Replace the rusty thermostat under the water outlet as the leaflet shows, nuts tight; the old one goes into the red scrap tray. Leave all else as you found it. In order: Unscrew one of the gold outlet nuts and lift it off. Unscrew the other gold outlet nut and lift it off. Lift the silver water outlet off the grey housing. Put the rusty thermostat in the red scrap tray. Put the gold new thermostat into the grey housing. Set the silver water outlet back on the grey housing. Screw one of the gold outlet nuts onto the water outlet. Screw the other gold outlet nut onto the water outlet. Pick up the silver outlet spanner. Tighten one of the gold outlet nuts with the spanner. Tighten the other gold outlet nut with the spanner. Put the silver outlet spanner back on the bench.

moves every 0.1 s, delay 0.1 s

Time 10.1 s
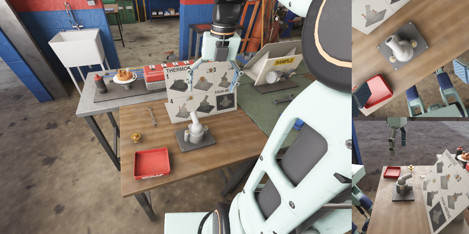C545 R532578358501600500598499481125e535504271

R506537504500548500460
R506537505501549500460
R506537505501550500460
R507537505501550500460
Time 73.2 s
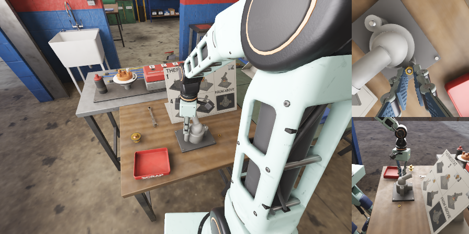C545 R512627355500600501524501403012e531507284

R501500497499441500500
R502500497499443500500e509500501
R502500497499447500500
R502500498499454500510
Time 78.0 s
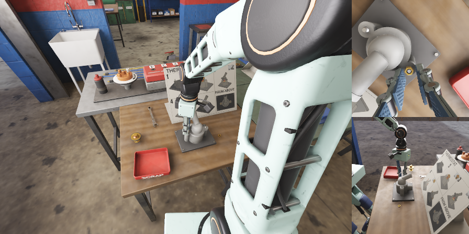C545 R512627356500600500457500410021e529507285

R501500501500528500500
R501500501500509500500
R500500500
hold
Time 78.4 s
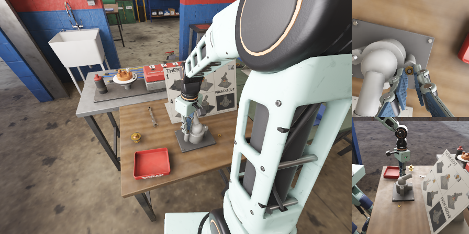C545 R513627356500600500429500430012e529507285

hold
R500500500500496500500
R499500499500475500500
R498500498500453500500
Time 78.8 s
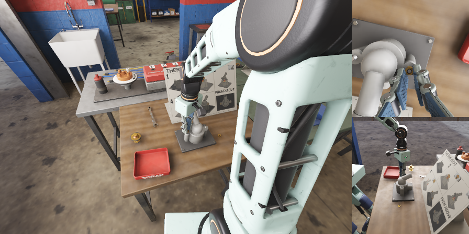C545 R513627356500600500441500419012e529507285

R499500497500443500500
R499500497500441500500
R500500496500441500500
R500500496500441500500
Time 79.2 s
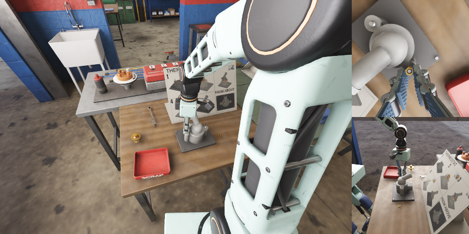C545 R512627355500600500513500401012e531507284

R501500497499442500500
R502500497499441500500e508501501
R502500497499446500500
R502500498500454500510
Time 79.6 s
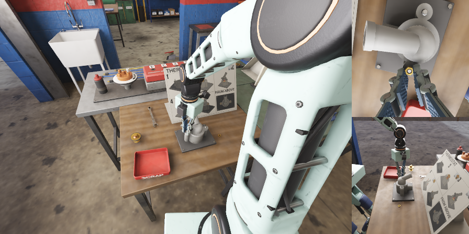C545 R513627354500600500585501447012e534507284

R501500498500472500509
hold
hold
R500500501499504500500
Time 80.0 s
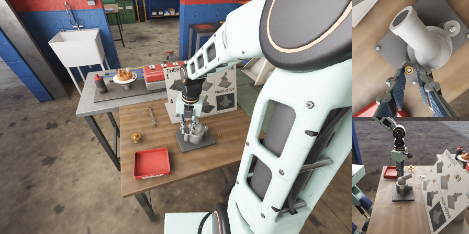C545 R513627353500600500598500479021e534507284

R499500501500525500500
R498500501500547500500
R497500502500557500500
R498500503500559500500
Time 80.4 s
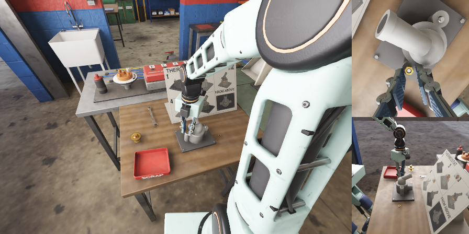C545 R513627354500600500570500428021e533507284

R499500503500559499500
R499500503500559500500
R499500504500560500500
R501500503500559500500
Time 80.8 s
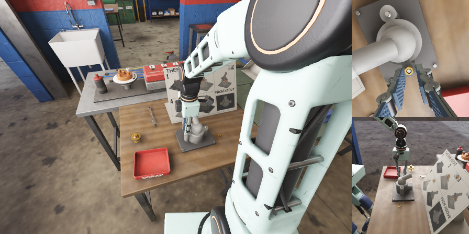C545 R512627355500600500498500400021e530507285

R501500502500553500500
R501500502500546500479
R501500502500528499500
hold
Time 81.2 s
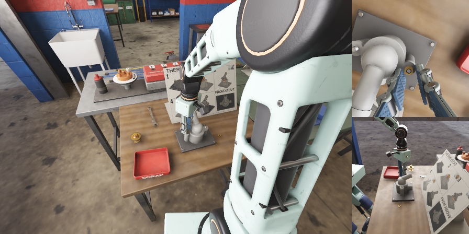C545 R513627356500600500431499428014e529507286

R500500500500501500500
hold
hold
R499500499500475500500
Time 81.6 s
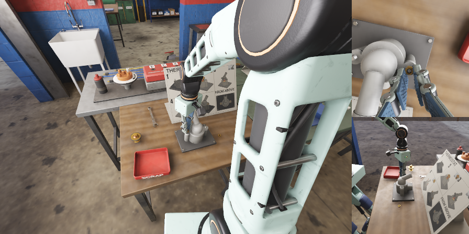C545 R513627356500600500429500430012e529508286

R499500497500450500500
R499500497500442500500
R500500496500442501500
R500500496500442501500
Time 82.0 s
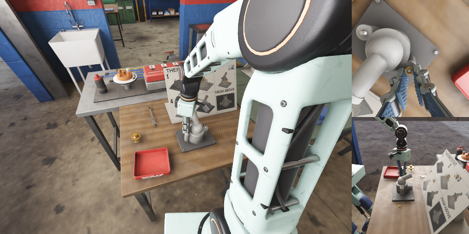C545 R512627355500600500502500400012e530507285

R501500496499441500500e508499500
R502500497499441499500e508500501
R502500497499442500500
R503500498499445500500
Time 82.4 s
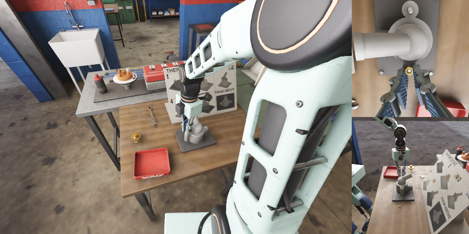C545 R513627354500600500579500439012e533507284

R502500498500454500510
R501500499500473500509
R501500500500490500500
R500500500
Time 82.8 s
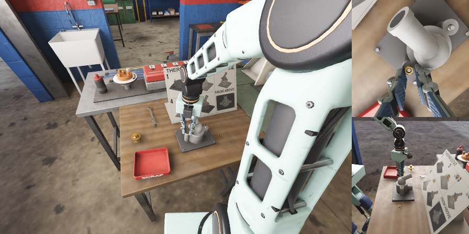C545 R513627353500600500598501479021e534507284

R500500500500504500500
R499500501500525500500
R497500502500547500500
R497500502500557500500
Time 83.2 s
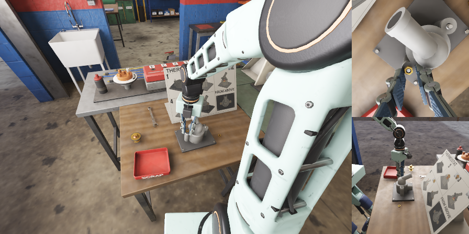C545 R513627354500600500589501455021e533507284

R498500502500559500500
R499500503500559500500
R499500504500559500500
R499500504500559500500
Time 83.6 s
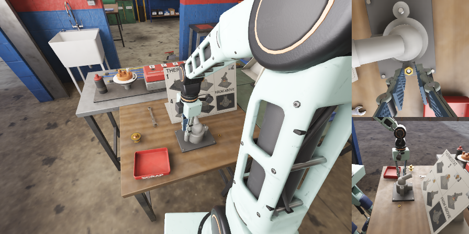C545 R512627355500600500521500402021e531507285

R500500503500557500500
R501500502500555500500
R502500502500547500479
R501500501500527500500
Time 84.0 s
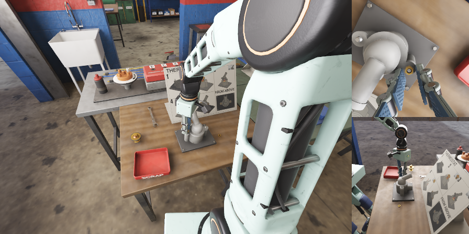C545 R512627356500600500441500419021e529507285

R501500500500509500500
R500500500
R500500500500496499500
R499500499500475500500
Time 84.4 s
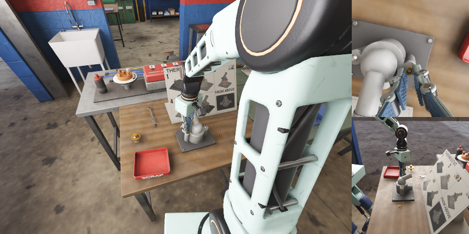C545 R513627356500600500430500428012e529507285

R499499497500453500500
R499499497500443500500
R499499496500441500500
R500499496499441500500
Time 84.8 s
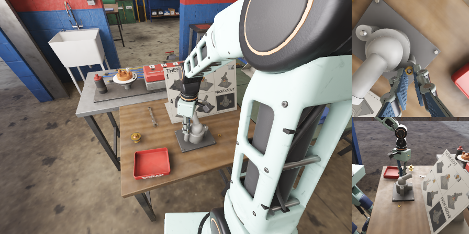C545 R512627355500600500491500400012e530507284

R501499496499441500500
R502499497499441500500e509500500
R502499497499443500500
R502499498499446500500
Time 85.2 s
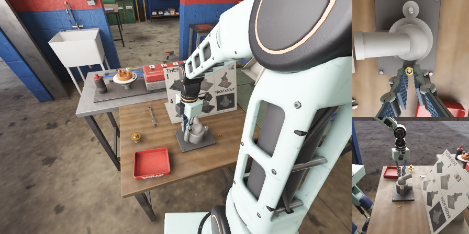C545 R513626354500600500572500430012e533507284

R502499498500453500510
R501499499500472500509
R501500499
hold
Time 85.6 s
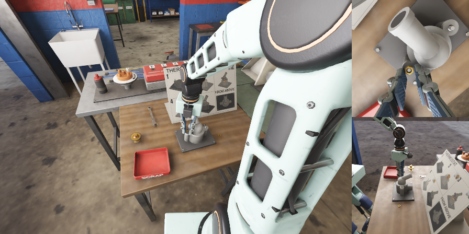C545 R513626353500600501598500479021e534507284

R500500500499505500500
R499500501500525500500
R497500502500547500500
R497500502500557500500
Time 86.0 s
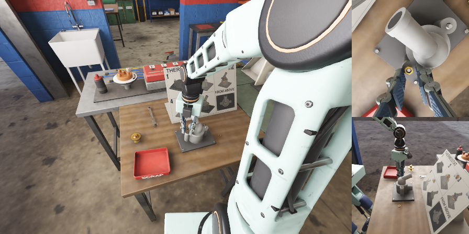C545 R513626354500600500584500445021e533507284

R498500502500559500500
R498500503500559500500
R499500503500559500500
R500500503500559499500
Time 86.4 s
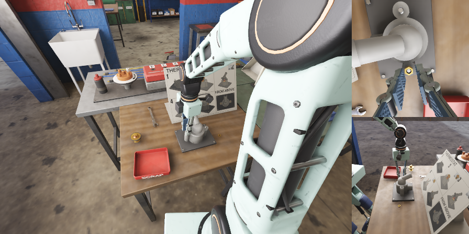C545 R512626355500600500510500400021e531507285

R501500503500558499500
R501500503501554500500
R501500503501546500479
R501500501500528500500
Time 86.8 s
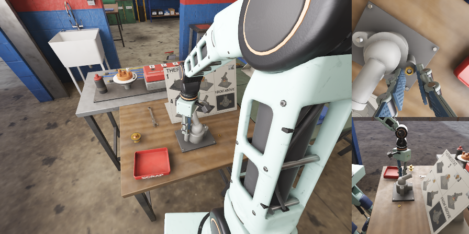C545 R513626356500600500441500419021e529507285

R501500500500509500500
R500500500
hold
hold
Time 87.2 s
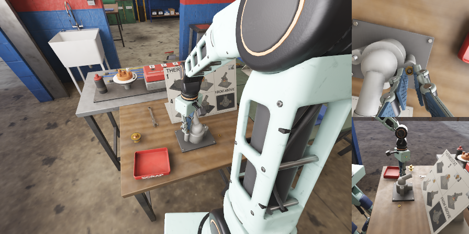C545 R513626356500600500429500430012e529507285

R500500500500496500500
R499500499500475500500
R498500498500453500500
R499500497500443500500
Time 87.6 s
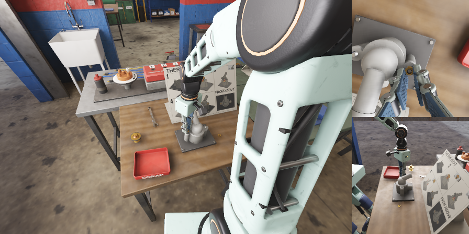C545 R512626356500600500459500409012e530507285

R499500497500442500500
R500500496499442500500
R500500496499442500500
R501500497499442500500
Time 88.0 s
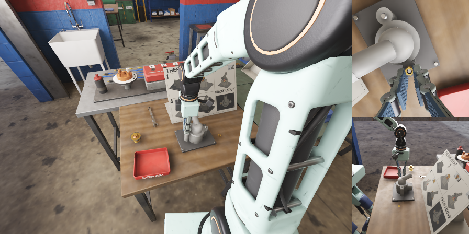C545 R512626355500600500535500406012e531507284

R502500497499442500500e508499500
R502500497499446500500
R502500498499453500510
R501500498499472500509
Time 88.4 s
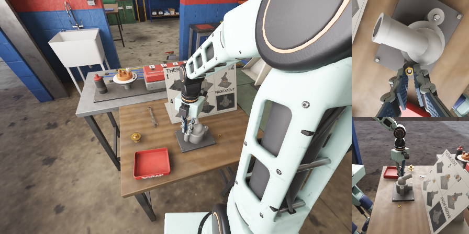C545 R513626354500600501595500470012e534507284

hold
R500500500500499500500
R500500501500504500500
R499499501500522500500
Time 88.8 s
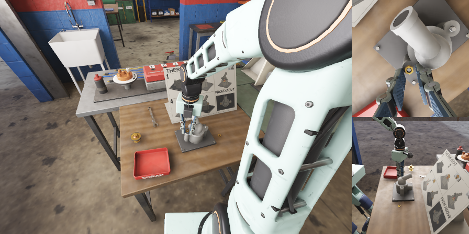C545 R513626353500600500598500478021e534507284

R498499501500541500500
R498499501500550500500
R498500502500551500500
R498500503500547500500
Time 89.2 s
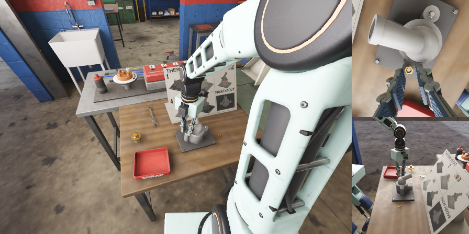C545 R513626354500600500561500421021e532507284

R499499503500542500479
R500499501500525500500
R500500500
hold
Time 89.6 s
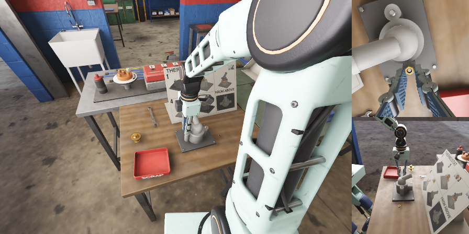C545 R512626355500600500525500403013e531507284

hold
R500500499500500500500
hold
hold
R500500498500480500500
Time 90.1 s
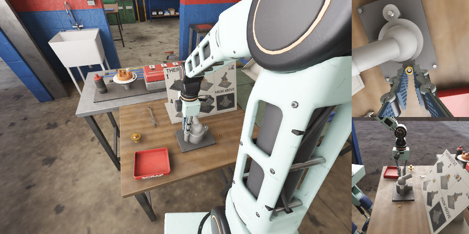C545 R512626355500600500525500403012e531507284

R501500497500459500500
R501500497500452500500
R502499497500452500500
R502499498499456500500
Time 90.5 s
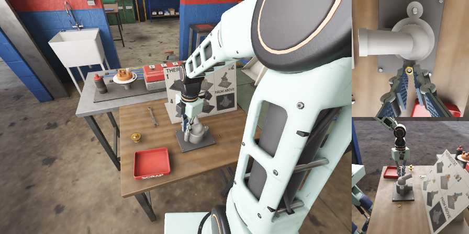C545 R513626354499600501573501432012e533507283

R502498498499461499500
R501497499500477499500
R500494499500492500500
R499491499
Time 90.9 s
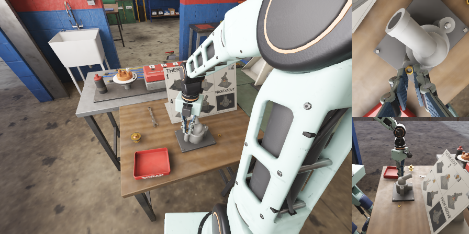C545 R513625353500600500596500472012e534506282

R499490501
R499494501
R499498500
hold
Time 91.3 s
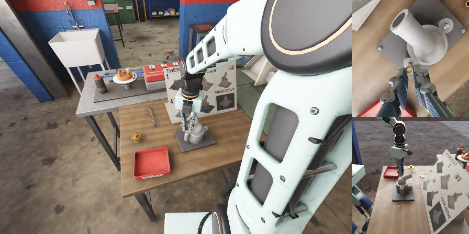C545 R513622353500600500596500472012e533506281

hold
R493495499500499500500
R483492497500497500500
R466499493500495500500
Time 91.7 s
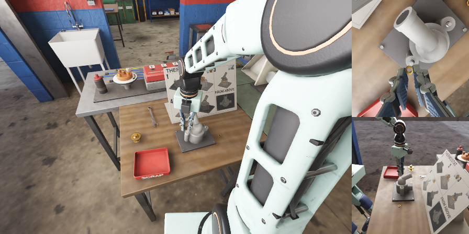C545 R507620352500600500597500475012e533506280

R456513490500494500500
R463534492500493500500e494508524
R477549496500493501500
R490550498500494501500
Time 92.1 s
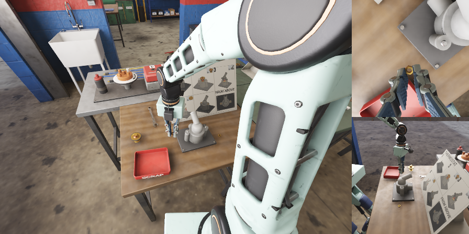C545 R494636349500600499599499485012e529509290

R496540499501496501500
R499526499501498501500
R501515500
R501507500
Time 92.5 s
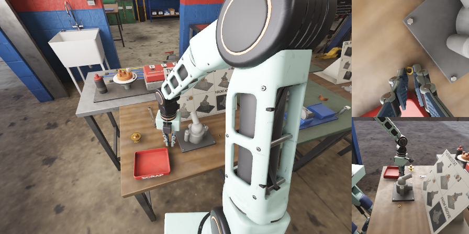C545 R493646349500600500599500488012e528513298

hold
hold
R500500500500500500510
hold
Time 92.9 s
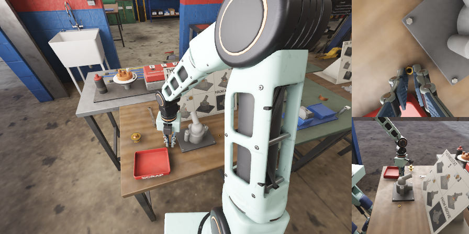C545 R493646349500600500599500488016e528513298

hold
hold
R500499500
R500494500
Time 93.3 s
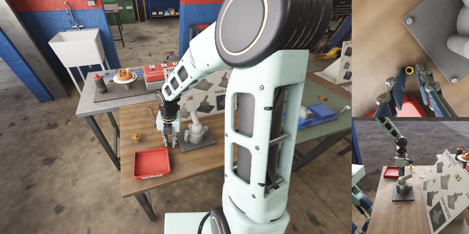C545 R493646349500600500599500488022e528513298

R500481500500498500526
R501463501500495500500
R503449502500493500500
R505442504500491500500
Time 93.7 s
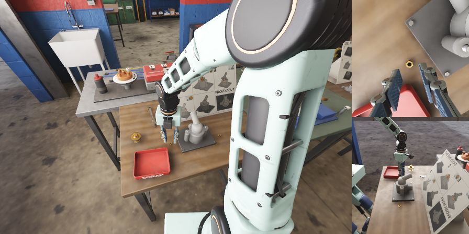C545 R494631349500600501600500494046e530508288

R509442506499490500500
R514442509499489499500
R523450515499489499500
R534463522499489500500
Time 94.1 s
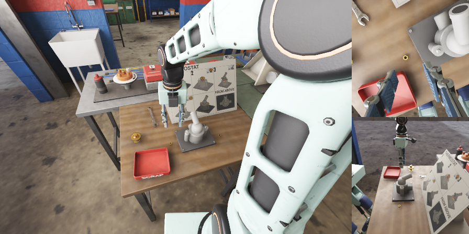C545 R502604355500600501599500513048e532505278

R544479528499490500500
R548495531499491500500
R542506527500492499500
R528512517500494499500
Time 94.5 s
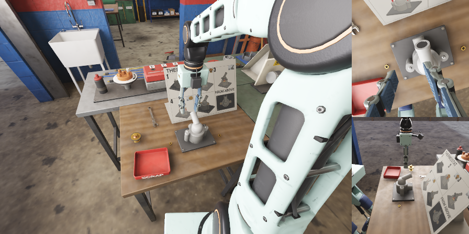C545 R518602365499600499597501524048e536507283

R514510509501496499500
R505505503
hold
R500500500500500500500
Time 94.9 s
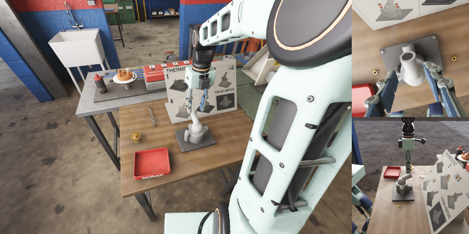C545 R522605368500600500596500528048e537507285

hold
hold
R500508500
R500516500
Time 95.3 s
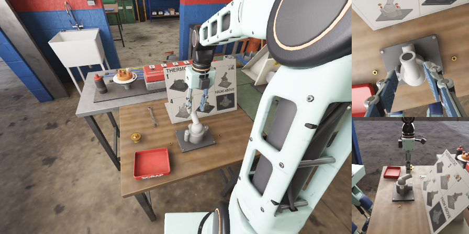C545 R522607368500600500596500528048e538508286

R500525500
R501529499
R501524499
R500514500
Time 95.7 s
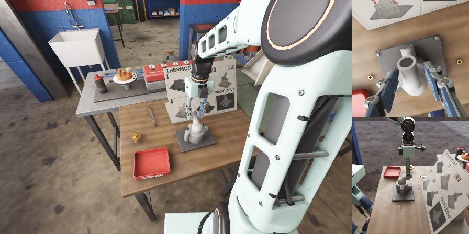C545 R523618368500600500596500528048e538509290

R499506500
hold
hold
R500499499500500500460
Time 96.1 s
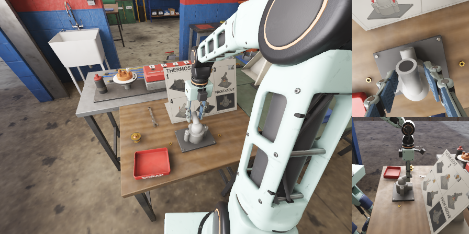C545 R522619368500600500596500528048e538509291

R500500500500500500460
R500500500500500500460
R500500500500500500463
hold
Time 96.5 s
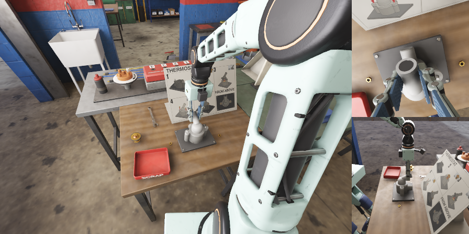C545 R522619368500600500596500528028e538509291

hold
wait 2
R500495500
R500490500
R500485500
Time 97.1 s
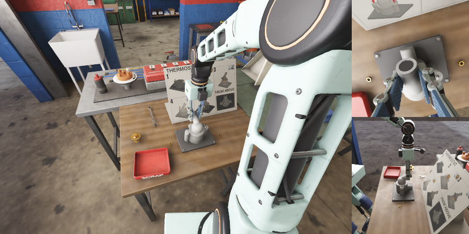C545 R522617368500600500596500528027e538509290

R503483500
R516482501
R532484501
R548489501
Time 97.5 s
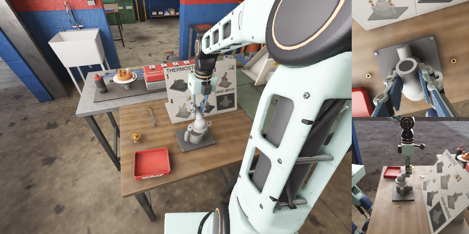C545 R532609368500600500596500528027e539508286

R558494500
R562498501
R562502501e519503504
R560509500
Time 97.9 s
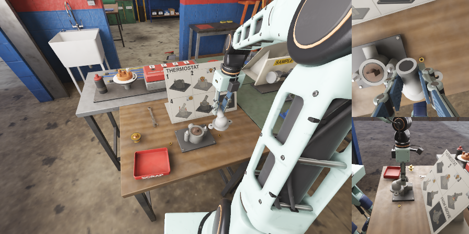C545 R556609368499600500596501528027e546508286

R557519500
R547533501
R536544500
R520544500
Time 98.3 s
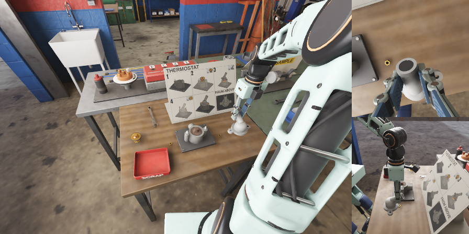C545 R578625369499600500596501528027e555513293

R509539499
R502527499
R499515500
R499506500
